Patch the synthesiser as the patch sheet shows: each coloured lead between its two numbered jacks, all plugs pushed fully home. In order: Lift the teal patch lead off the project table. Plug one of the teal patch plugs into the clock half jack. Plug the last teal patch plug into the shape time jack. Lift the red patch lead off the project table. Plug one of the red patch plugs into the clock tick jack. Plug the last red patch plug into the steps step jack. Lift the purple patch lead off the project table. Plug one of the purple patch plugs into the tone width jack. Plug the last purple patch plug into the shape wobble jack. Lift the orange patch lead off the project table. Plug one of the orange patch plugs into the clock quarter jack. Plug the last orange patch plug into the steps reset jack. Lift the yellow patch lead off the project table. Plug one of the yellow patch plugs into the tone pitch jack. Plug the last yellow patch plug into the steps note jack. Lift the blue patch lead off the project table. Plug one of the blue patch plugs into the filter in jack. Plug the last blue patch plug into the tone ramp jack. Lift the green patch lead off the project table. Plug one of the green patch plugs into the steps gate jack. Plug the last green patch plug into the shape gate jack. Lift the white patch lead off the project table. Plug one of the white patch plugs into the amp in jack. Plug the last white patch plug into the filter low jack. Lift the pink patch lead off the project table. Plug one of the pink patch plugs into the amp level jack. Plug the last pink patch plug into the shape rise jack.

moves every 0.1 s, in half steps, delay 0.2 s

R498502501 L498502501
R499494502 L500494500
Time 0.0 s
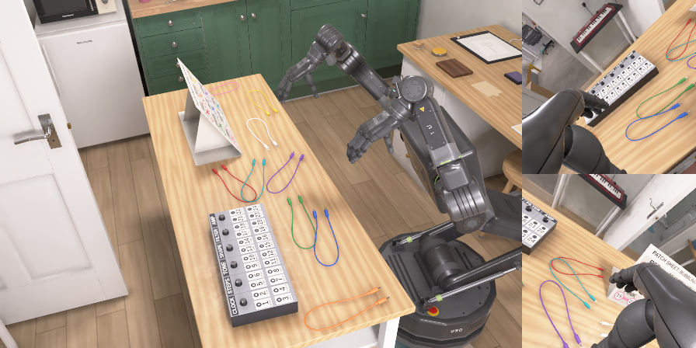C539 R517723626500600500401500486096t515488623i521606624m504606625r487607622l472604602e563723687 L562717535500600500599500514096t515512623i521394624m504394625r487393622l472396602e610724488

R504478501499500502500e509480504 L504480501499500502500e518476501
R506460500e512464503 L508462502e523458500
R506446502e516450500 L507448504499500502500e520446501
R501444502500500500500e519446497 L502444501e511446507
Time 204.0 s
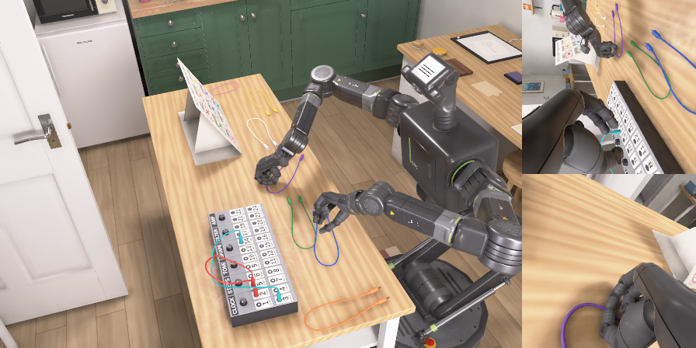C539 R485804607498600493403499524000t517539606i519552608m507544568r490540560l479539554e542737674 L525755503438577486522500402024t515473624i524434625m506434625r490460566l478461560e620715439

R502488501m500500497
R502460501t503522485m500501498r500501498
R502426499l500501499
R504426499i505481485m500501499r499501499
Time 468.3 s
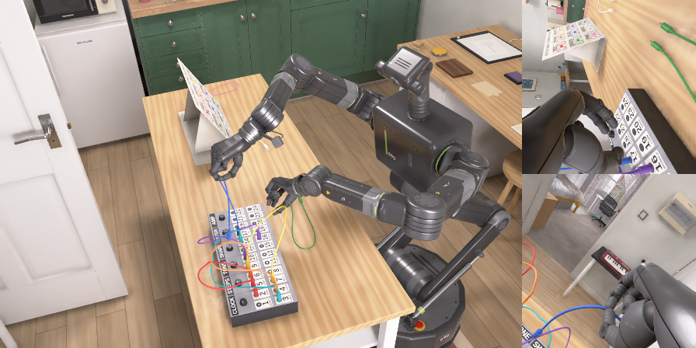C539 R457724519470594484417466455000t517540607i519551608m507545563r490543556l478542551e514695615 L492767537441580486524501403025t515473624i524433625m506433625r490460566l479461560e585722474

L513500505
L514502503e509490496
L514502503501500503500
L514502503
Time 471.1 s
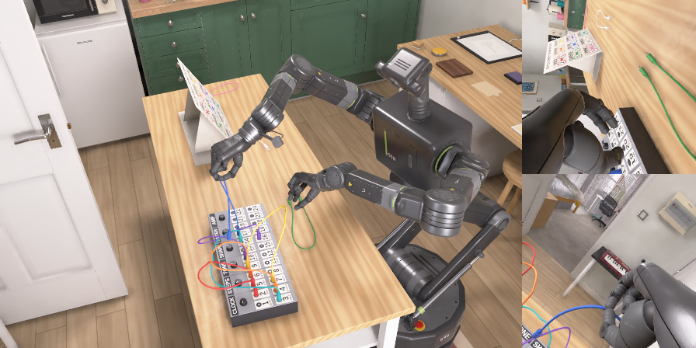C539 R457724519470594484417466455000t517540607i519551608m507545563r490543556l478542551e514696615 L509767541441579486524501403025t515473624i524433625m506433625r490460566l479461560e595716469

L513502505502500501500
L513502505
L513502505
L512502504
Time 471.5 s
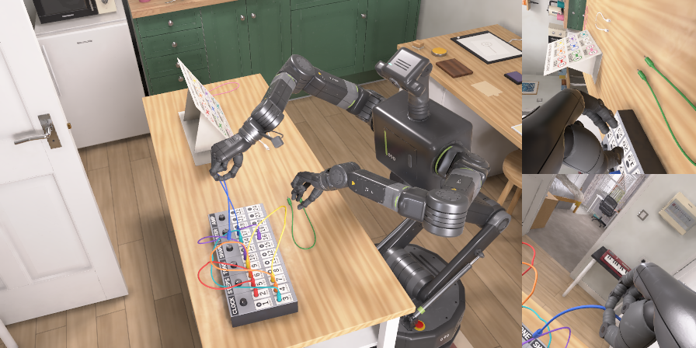C539 R457724519470594484417466455000t517540607i519551608m507545563r490543556l478542551e514696615 L511767542441579486524501403025t515473624i524433625m506433625r490460566l479461560e596715469

hold
hold
hold
hold
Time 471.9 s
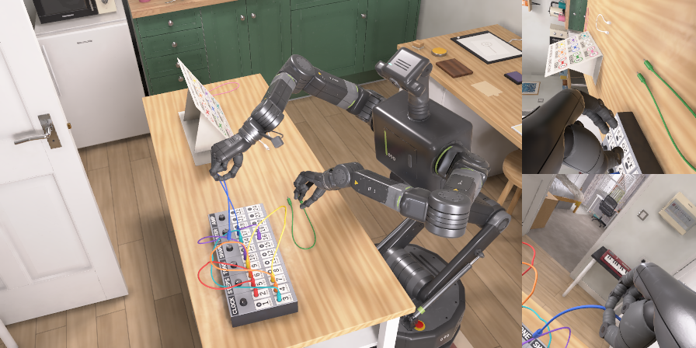C539 R457724519470594484417466455000t517540607i519551608m507545563r490543556l478542551e514696614 L513767542440579487524502403025t515473624i524433625m506433625r490460566l479461560e597715468

hold
L501502503
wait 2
R505500503 L504502500499500502500
R523498503 L520502493498500504500
R547494505e511478513 L538502484497500505500
R573490508e519466519 L555502473498500508500
R587488511e523464521 L568504466496500512500
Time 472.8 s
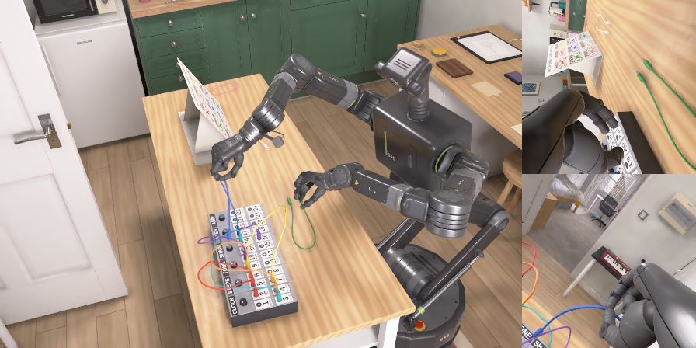C539 R458724520470594484417466455000t517540607i519551608m507545563r490543556l478542551e515695615 L514767542440579486524501403025t515473624i524433625m506433625r490460566l479461560e598715468

R593496509e522470519 L570510458496500512500
R591502508e522472514 L560516453496500512500
R586512510e520476513 L547526443497500510500
R578522510e518480509 L534536437495500509500
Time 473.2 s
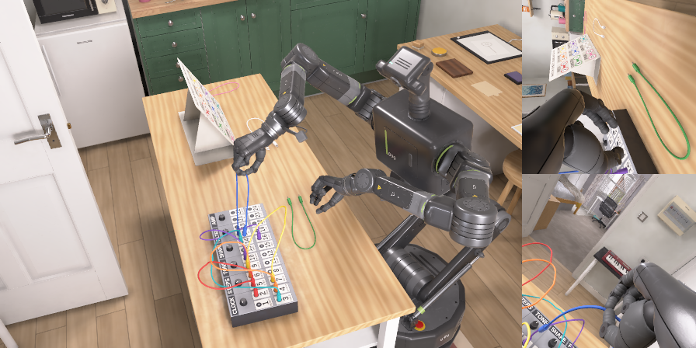C539 R474722521469594484418465455000t517540607i519551608m507545563r490543556l478542551e519688620 L527768535434573484524501403025t515473624i524433625m506433625r490460566l479461560e612718461

R574530510 L525542432496500507500
R569536510 L519542435496500507500
R562540506 L512532452
R555542503 L506520472499500502500
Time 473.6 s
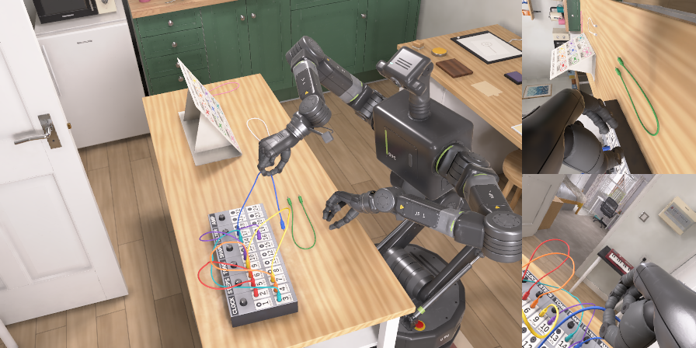C539 R491725523469594484418465455000t517540607i519551608m507545563r490543556l478542551e522684622 L535774522429568483523500403025t515473624i524433625m506433625r490460566l479461560e630725456

R548544499 L500510484
R541548495e509496475 L498510487
R531548485 L494508490
R521548477 L490506493
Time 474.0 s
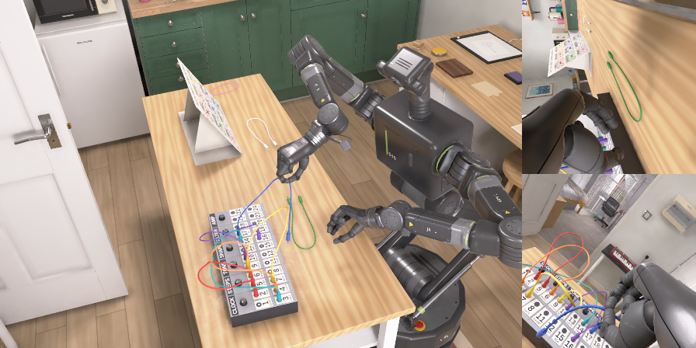C539 R503734524470594484418466455000t517540607i519551608m507545563r490543556l478542551e524683620 L536778514428567482523500403025t515473624i524433625m506433625r490460566l479461560e637729455

R511546472 L486504497
R503542470 L482502499
R495540472 L476500498
R488534480e496516473 L470500497
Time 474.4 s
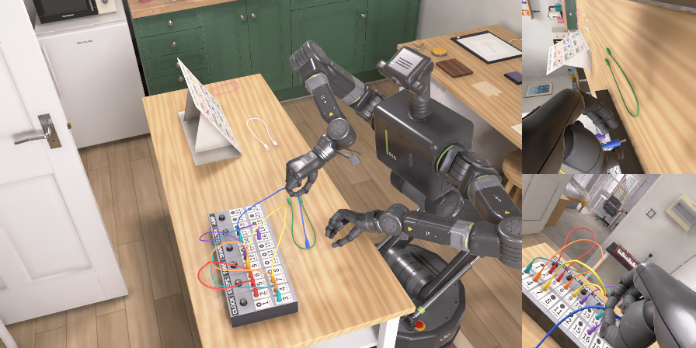C539 R508743519470594484417466455000t517540607i519551608m507545563r490543556l478542551e524685612 L534779511428567482523500403025t515473624i524433625m506433625r490460566l479461560e636729455

R483528486e496512482 L467500498e470486504
R484524491e495512488 L470500497
R488520496e495510493 L480500498
R496520500
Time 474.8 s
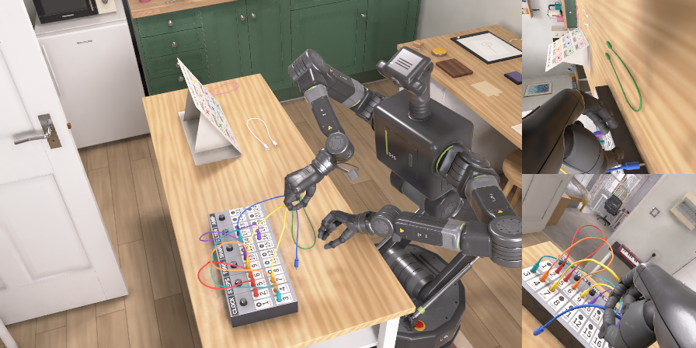C539 R506751514470594484417466455000t517540607i519551608m507545563r490543556l478542551e523688606 L528779510428567482523500403025t515473624i524433625m506433625r490460566l479461560e631727456

R500516500
R503516504
R503514504
R500510504
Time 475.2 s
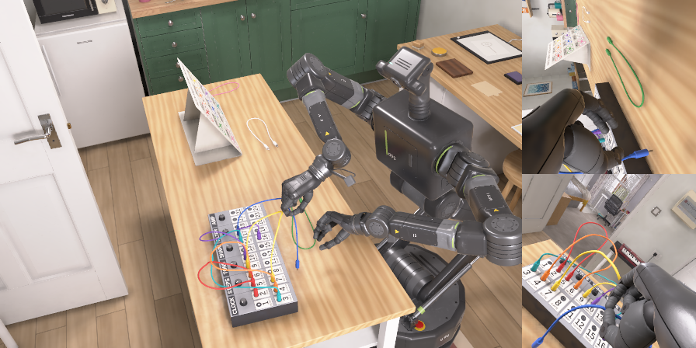C539 R504754513470594484417466455000t517540607i519551608m507545563r490543556l478542551e522690604 L526779510428567482523500403025t515473624i524433625m506433625r490460566l479461560e629727456

hold
R501502503
hold
hold
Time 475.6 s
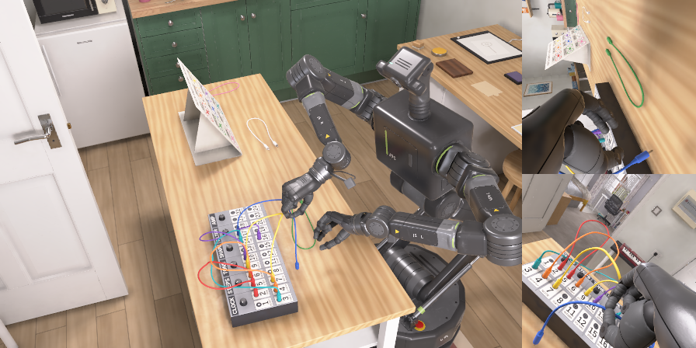C539 R504756513470594484418466455000t517540607i519551608m507545563r490543556l478542551e522691604 L526779509428567482523500403025t515473624i524433625m506433625r490460566l479461560e629727456

hold
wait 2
R500500504
hold
hold
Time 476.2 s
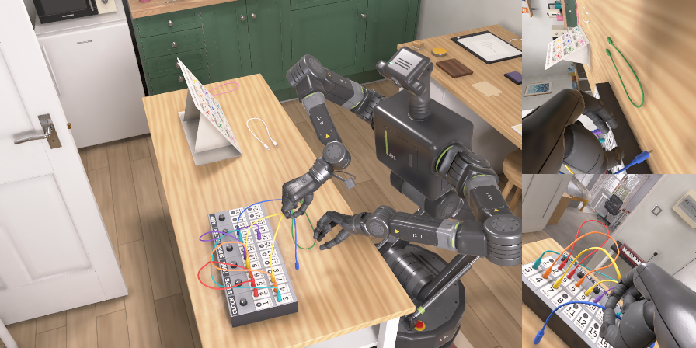C539 R504756513470594484418466455000t517540607i519551608m507545563r490543556l478542551e522691604 L526779510428567482523500403025t515473624i524433625m506433625r490460566l479461560e629727456

hold
L487510495504500500500
L471520487512500499500
L455530478518500496500
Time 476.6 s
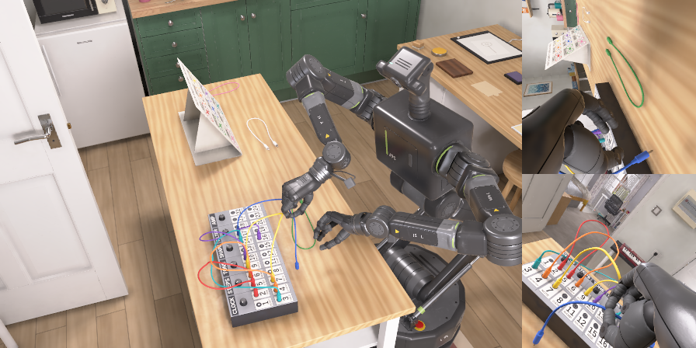C539 R504756513470594484418466455000t517540607i519551608m507545563r490543556l478542551e522691604 L526779509428567483523500403025t515473624i524433625m506433625r490460566l479461560e629727456

L447536472521500495500
L446538473518500496500
R501502503 L454534480514500499500
L465528490
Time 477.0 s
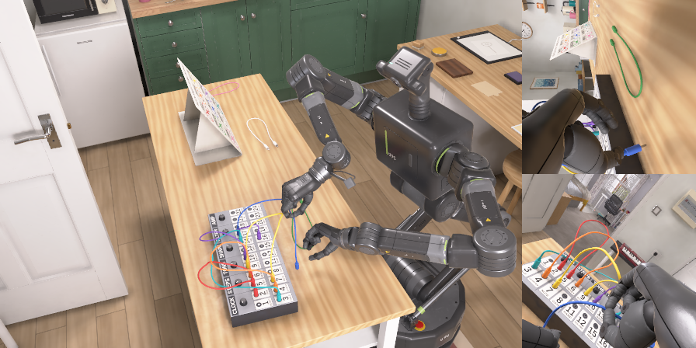C539 R504756513470594484417466455000t517540607i519551608m507545563r490543556l478542551e522691604 L516786504429570492524512404025t515473624i524433625m506433625r490460566l479461560e624736455

L472526496
L481520501
L487512502
L495508502
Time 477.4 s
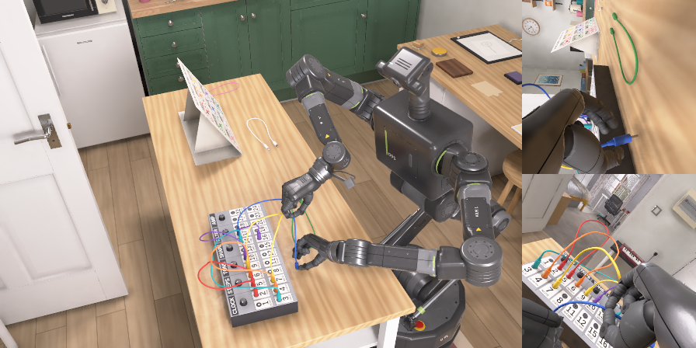C539 R504756513470594484418466455000t517540607i519551608m507545563r490543556l478542551e522691604 L508792502430571495523517404025t515473624i524433625m506433625r490460566l479461560e617746456

hold
L501500503500500500500
hold
Lt500498500i500502500m500502500
Lt500496500i500504500m500504500
L502502501i500505500m500504500
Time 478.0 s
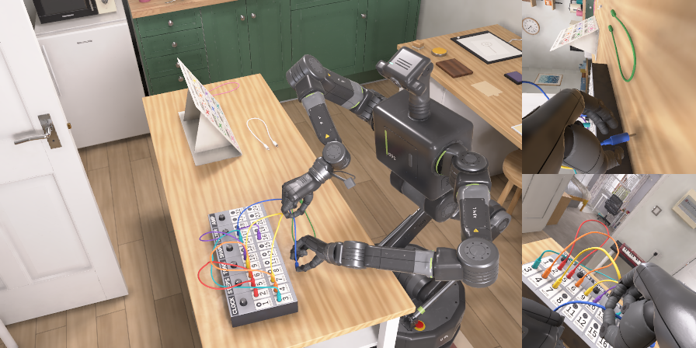C539 R504756513470594484418466455000t517540607i519551608m507545563r490543556l478542551e522691604 L508793502430571495524517404025t515473624i524433625m506433625r490460566l479461560e617747456

Lt500496500i500505500m500504500
Lt500497500i500505500m500504500
L501500503t500497500i500505500m500504500
Lt500496500i500505500m500505500
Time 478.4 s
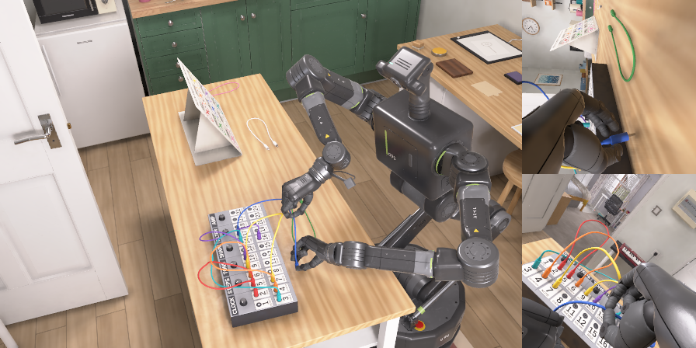C539 R504756513470594484418466455000t517540607i519551608m507545563r490543556l478542551e522691604 L508793502430571495523517404014t515468624i524440625m506439625r490460566l479461560e617747456

Li500505500m500505500
Lt500496500m500505500
Lt500501500i500500499m500505500
Lt500497499i499503499m500501499
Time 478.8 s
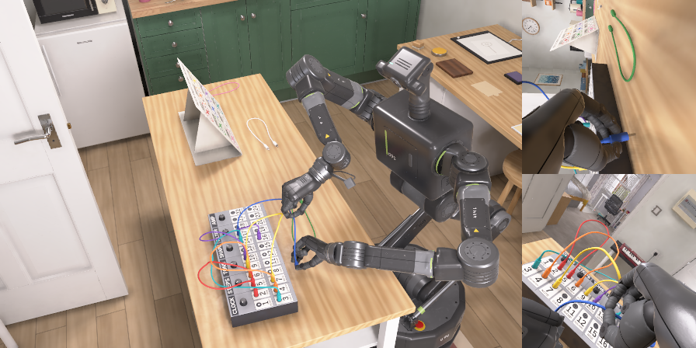C539 R504756513470594484418466455000t517540607i519551608m507545563r490543556l478542551e522691604 L508793502430571495524517404008t515466625i524443626m506443625r490460566l479461560e617747456

Lt500491497i499505498m500502498r500500499l500499498
Lt501487496i499506498m500502498r500500497l501500497
hold
Lm499504498r500500497l501499497
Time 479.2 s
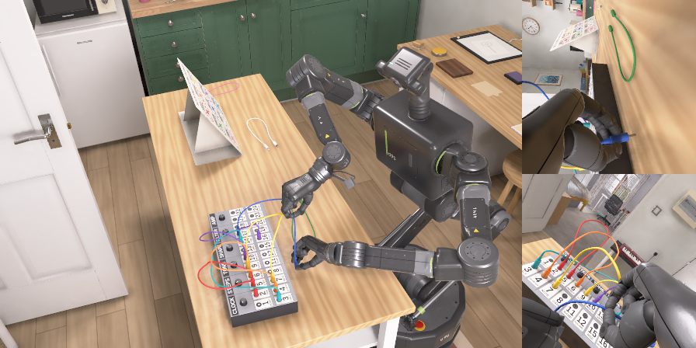C539 R504756513470594484418466455000t517540607i519551608m507545563r490543556l478542551e522691604 L508793502430571495524517404006t515466624i524445625m506444625r490460565l478461559e617747456

Lm499505498r500500497l501499497
Li498506498
Lr500500497l500500498
Lr500500497l500500498
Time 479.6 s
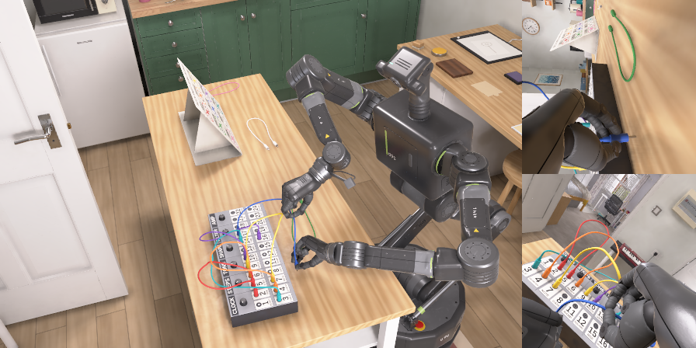C539 R504756513470594484418466455000t517540607i519551608m507545563r490543556l478542551e522691604 L508793502430571495524517404005t515465624i524445625m506445625r490460561l479460555e617747456

R499498502 L501498503l500500498
R490488501 L500480504t502489497i499507498r499499498l500500498e498478499
R479474498 L499458506499500502500
R464460494 L498434508498500504500
R451454494498500499500e498496512 L495426509496498503500r500499499l500499499
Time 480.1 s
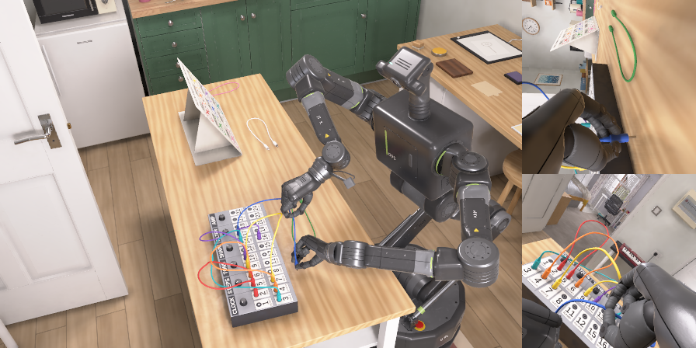C539 R503755513470594484417466455000t517540607i519551608m507545563r490543556l478542551e521691605 L508792502430571495524517404005t515465624i524445625m506445625r491460558l479460553e617745456

R437460491e496500507 L485430510496498503500
R424470489 L474442511498500504500i498507497r500499499
R416486487 L458464502498500504500t502488496r500499499l500499499
R413500485 L446482496498500504500i498508497
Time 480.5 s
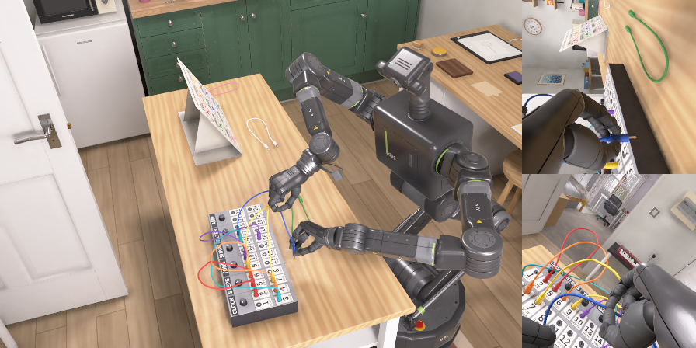C539 R493747510470594484417466455000t517540607i519551608m507545563r490543556l478542551e521691607 L506777503428569493524515404004t515464624i524445626m506445625r490459557l478459552e616737457

R414508483 L439496492r500499499e448506517
R418512483e486534475 L439500492499500502500e449506518
R427518483 L443508492m500505498
R441520487 L455514494t502487496
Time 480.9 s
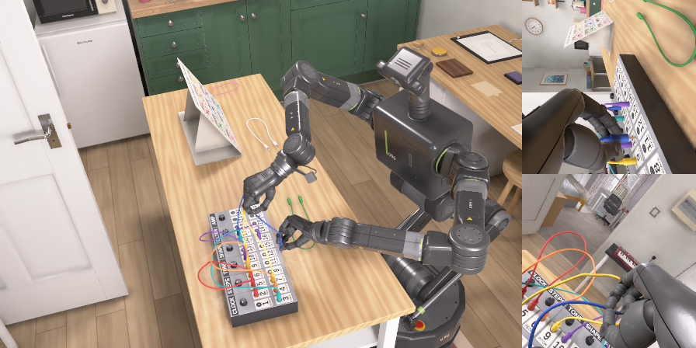C539 R475745506471594484417467455000t517540607i519551608m507545563r490543556l478542551e517697604 L495772502427568493523515404004t515464624i524445626m506445625r490458556l478458551e608736459

R467524494 L475520496i498509497
R489520499 L491518500
R503512504 L501512503
L503504504499500502500
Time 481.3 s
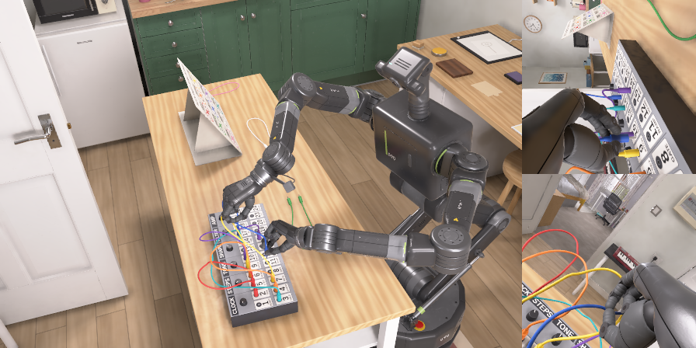C539 R463750503471594484417467455000t517540607i519551608m507545563r490543556l478542551e515704600 L486775500427568493523515404004t515464624i524445626m506445625r490457556l478458551e600740462

hold
hold
hold
R502506501 L502502501502500496500
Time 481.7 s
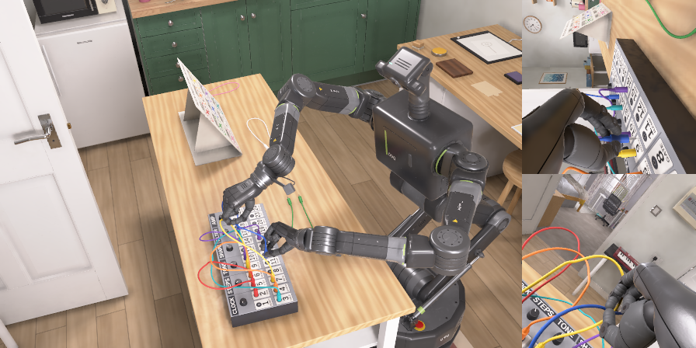C539 R463751503470594484417466455000t517540607i519551608m507545563r490543556l478542551e514705600 L486776500426567492523515404004t515464624i525446626m506445625r490457556l478458551e600741462

R502510501 L502504501506500494500
R502514501 L499504502507500492500
R501514503 L499506502506500494500
R501514503 L499508502505500496500
R501512503 L501512503
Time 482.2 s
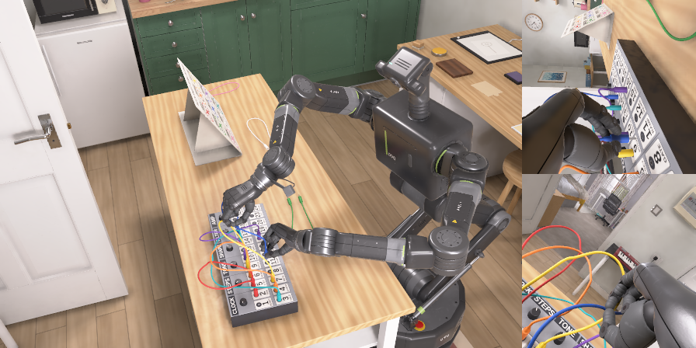C539 R463753503470594484417466455000t517540607i519551608m507545563r490543556l478542551e514706599 L486777500429570495524517404004t515464624i525446626m506445625r490457556l478458551e599742463

R503512504 L501512503501500498500t503487496i497509496
R503512504 L502510501
R501512503 L502510501
R501510503 L501510503
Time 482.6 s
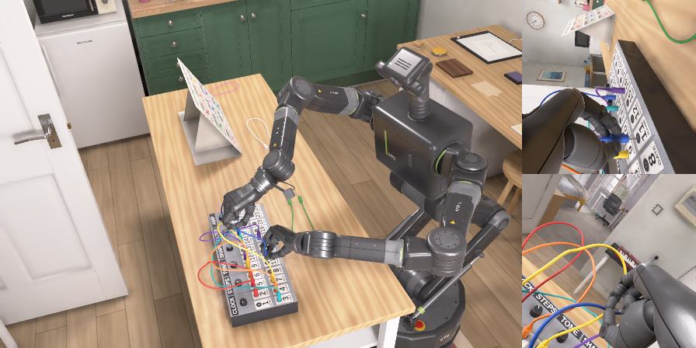C539 R463755503470594484417466455000t517540607i519551608m507545563r490543556l478542551e513707599 L485779499430572496524519405004t515464624i524446626m506445625r490457556l478458551e598743463

R501512503e494514503 L501512503
R501512503e491518500 L501514503
hold
hold
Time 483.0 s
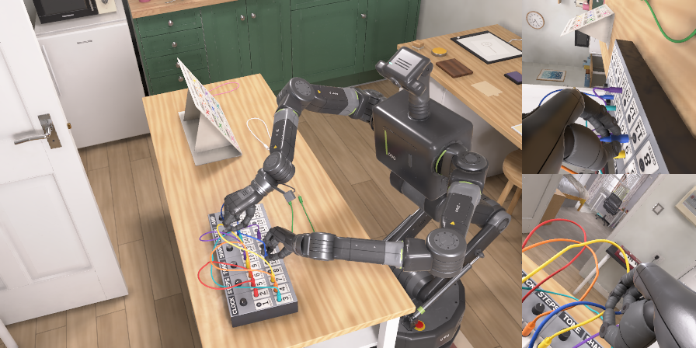C539 R463758503470594484417466455000t517540607i519551608m507545563r490543556l478542551e512709599 L486780500430571496524519405004t515464624i524446625m506445625r490457556l478458551e598744463

hold
Lt504487496m500504498
Lt502494498i499504498m500502499
L501502503t500501500i500499500m500499500
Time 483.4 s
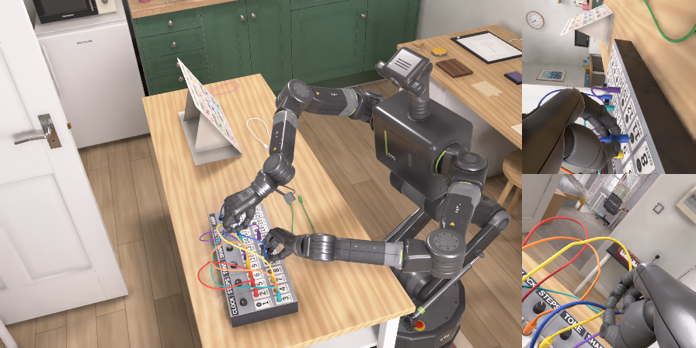C539 R463758503470594484417466455000t517540607i519551608m507545563r490543556l478542551e512709599 L485781500430572496524519405004t515464624i524446625m506445625r490457556l478458551e598745463

hold
L501500503498500499500t500502500i500498500m500498500
L500496504490500493500t500502500i500498500m500498500e485468508
L499492506483502484500t500503500i500497500m500496500
L496486507479504480500t500503500i500497500
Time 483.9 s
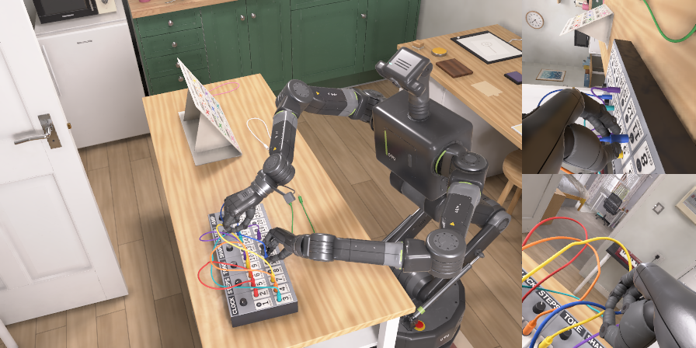C539 R463758503470594484417466455000t517540607i519551608m507545563r490543556l478542551e512709600 L486781499431572496524518405008t514467624i524444625m506443625r490457556l478458551e597742463

L498486508479502480500t500501500i500496500m500497500r500501502l500501501
L500490504484500487500t501499500m500498500r500501504l500501504
Ll501502506
Lr500501506l500501504
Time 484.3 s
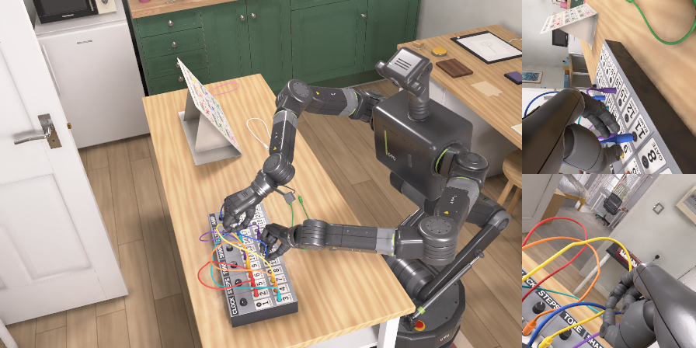C539 R463758503470594484417466455000t517540607i519551608m507545563r490543556l478542551e512709600 L485779500440579488524503403014t514469624i524440625m506440625r490457556l478458551e593734466

hold
Lr500500504l500500502
Lr500500502
L501500503t500495500i499505500m500504500r500501503l501501503
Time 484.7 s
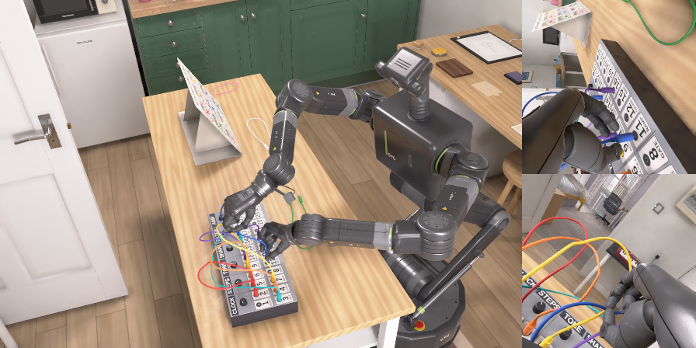C539 R463758503470594484417466455000t517540607i519551608m507545563r490543556l478542551e512709600 L485778500442580485524500403014t515468624i524439625m506439625r490459562l478460556e592732467

L501500503500502500500
Li500505500m500504500
Lt500495500i500506500m500504500
L500500500t500501500i500501500m500504500
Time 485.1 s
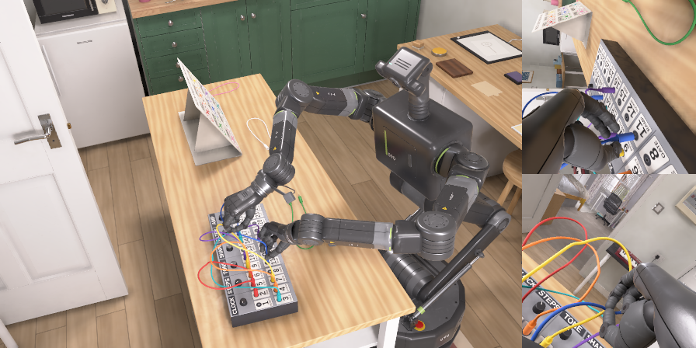C539 R463758503470594484417466455000t517540607i519551608m507545563r490543556l478542551e512709600 L485778500442580486524500403008t515465624i524442626m506441625r490460566l479461559e592733467

Lm500504500
Lm500505500
Lm500505500
Lt500499500m500505500
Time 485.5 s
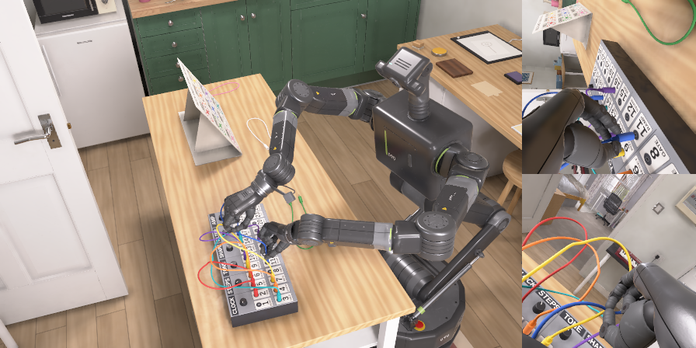C539 R463758503470594484417466455000t517540607i519551608m507545563r490543556l478542551e512709600 L485778500442580486523500403006t515465625i524443626m506446625r490460566l479461559e592733467

L501502503t500494499i500503499m500501499
L501504503t501486496i499507498m500503498r500499498l500499499
L502508501t502480492i498511496m499505495r500500497l501500497
L503510499t503478491i497513495m499508495
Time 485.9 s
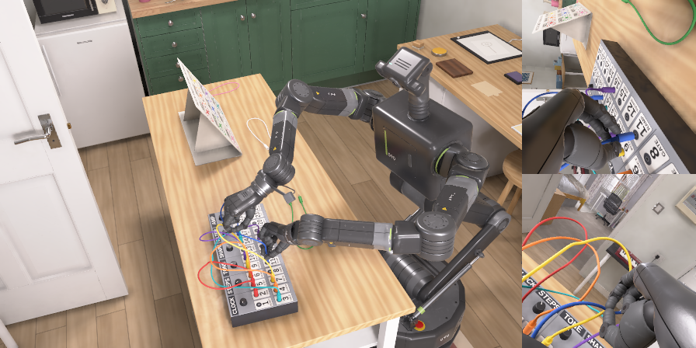C539 R463758503470594484417466455000t517540607i519551608m507545563r490543556l478542551e512709600 L485778500442580486523500403003t515465625i524443626m506451625r490460566l479461559e592733467

L503514499r500500497l501499497
R501502503 L501520498500500500500m500506497r500500497l501499498e499502502
L501526498l500500498
L501530498r500500497l500500498
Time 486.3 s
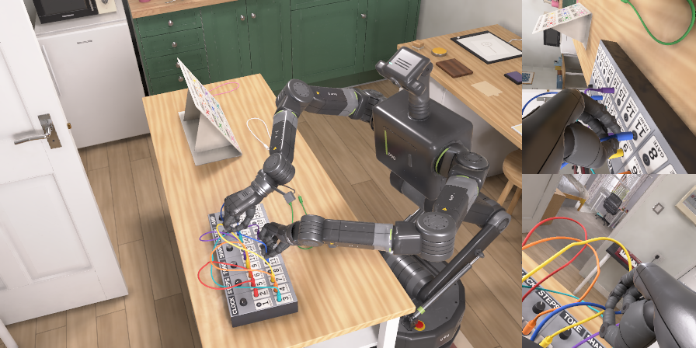C539 R463758503470594484417466455000t517540607i519551608m507545563r490543556l478542551e512709600 L485779500441580486523500403000t514460623i524443626m505454622r490460563l479461556e592734467

L501534498
L501538498r500500497l500499498
L501534498
hold
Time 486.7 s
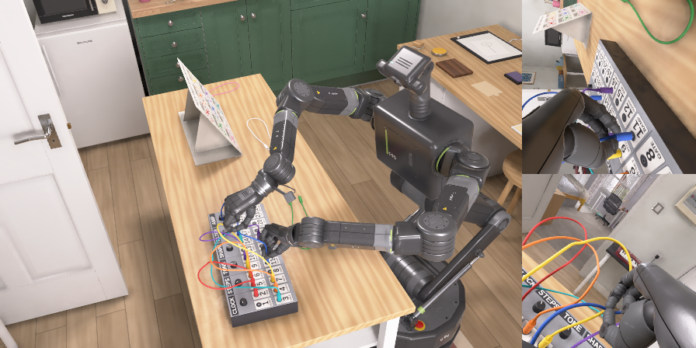C539 R463758503470594484417466455000t517540607i519551608m507545563r490543556l478542551e512710599 L485781500441579486523501403000t513460623i524443626m505454623r491460559l479460553e592734467

Lr499499498l500499499
hold
hold
L503516499t504484494i498511496m500503498r500499500
L503502499t504495498i499503498m501494501r500500503l500500501
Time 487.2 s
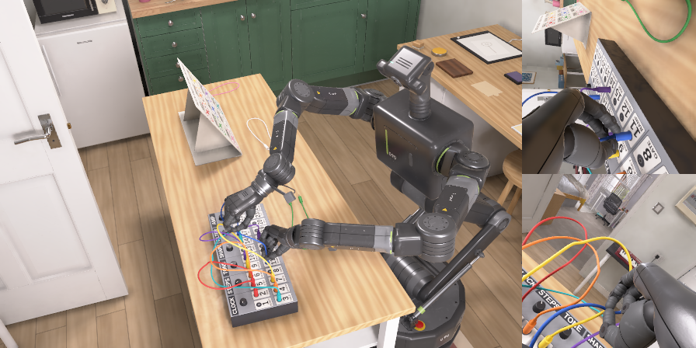C539 R463758503470594484417466455000t517540607i519551608m507545563r490543556l478542551e512710599 L485781500440579486523501403000t512460623i524443626m505453623r490459557l478459552e592735467

L502500501t502508500i500494499m501484502r500498506l501502505
Lt502512501i499491500m500484502r500501507l501503506
L507494504t502514502i500491500m500485502l501502506
L512484504t501509501i500494500m500493501r500500502
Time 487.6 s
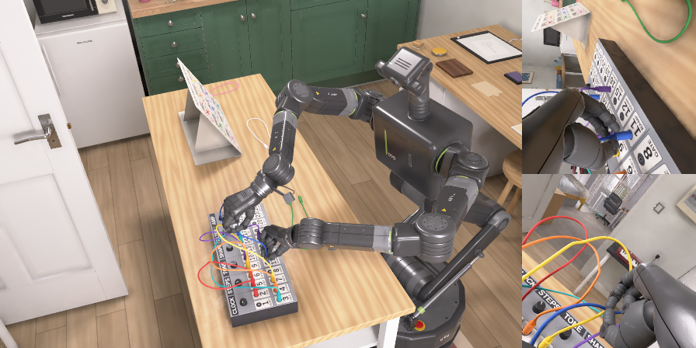C539 R463758503470594484417466455000t517540607i519551608m507545563r490543556l478542551e512709600 L485781499442580486523500403011t514466623i524439625m506440624r490458562l479461556e592734467

L518474505t500503500i500499499r500500502
L521468507i500501500l500500501
L531448510t500499500e525464491
L540438510e531458489
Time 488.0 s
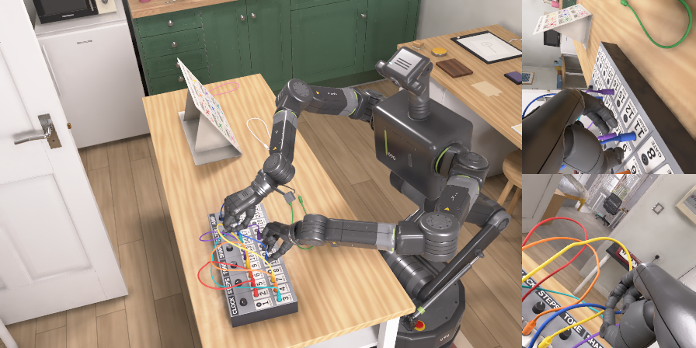C539 R463758503470594483417466455000t517540607i519551608m507545563r490543556l478542551e512709600 L488777500442580486523500403025t515474624i524433625m506434625r490459565l479461559e593732466

L529454509e522472494
L513486505e507488499
hold
L499504502
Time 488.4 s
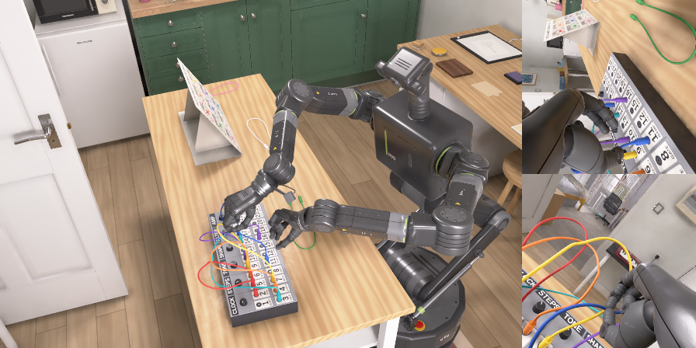C539 R463758503470594483417466455000t517540607i519551608m507545563r490543556l478542551e512709600 L494767501441580486523500403024t515473624i524434625m506434625r490459566l479461559e599726464

hold
hold
hold
L505500503
